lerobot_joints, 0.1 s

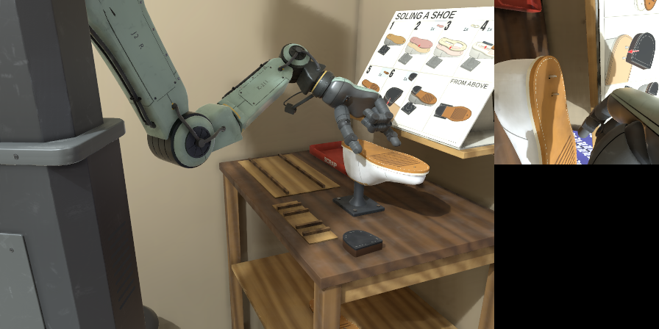R joints 35 18 96 -49 -84 -7, 422 -472 968, -62 -42 -67, 58 -81 -3, 62, tips 19 1 149, 19 111 150, 8 52 89, -14 48 80. Torso joints 693. Camera -494 -342 1236, 93 16 -33, 16 -99 -3
{"j1.pos": 35.2, "j2.pos": 18.4, "j3.pos": 95.8, "j4.pos": -49.4, "j5.pos": -83.9, "j6.pos": -7.2, "grip.pos": 54, "thumb_x.pos": 19.4, "thumb_y.pos": 0.7, "thumb_z.pos": 148.5, "index_x.pos": 19.2, "index_y.pos": 111.1, "index_z.pos": 150.1, "middle_x.pos": 8.2, "middle_y.pos": 52.4, "middle_z.pos": 89.2, "ring_x.pos": -13.6, "ring_y.pos": 48.4, "ring_z.pos": 79.7, "t1.pos": 693.1}

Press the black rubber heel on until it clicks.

{"j1.pos": 38.2, "j2.pos": 13.1, "j3.pos": 107.2, "j4.pos": -39.4, "j5.pos": -82.7, "j6.pos": -16.9, "grip.pos": 54, "thumb_x.pos": 19.6, "thumb_y.pos": 0.0, "thumb_z.pos": 148.5, "index_x.pos": 19.2, "index_y.pos": 111.0, "index_z.pos": 150.1, "middle_x.pos": 8.2, "middle_y.pos": 52.3, "middle_z.pos": 89.2, "ring_x.pos": -13.6, "ring_y.pos": 48.2, "ring_z.pos": 79.2, "t1.pos": 693.1}
